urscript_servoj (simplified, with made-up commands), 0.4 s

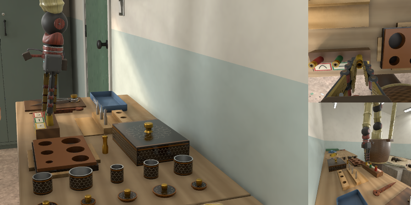R joints -34 22 43 108 13 13 17, 334 223 105, -11 -1 -99, 8 -100 1, 17. Torso joints 409. Camera 345 -1112 449, 25 94 -25, 97 -25 1
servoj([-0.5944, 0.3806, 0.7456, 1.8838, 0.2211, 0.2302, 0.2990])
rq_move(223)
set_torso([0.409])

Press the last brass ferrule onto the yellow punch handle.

servoj([-0.6335, 0.3779, 0.7448, 1.9507, -0.0525, 0.0657, 0.6088])
rq_move(255)
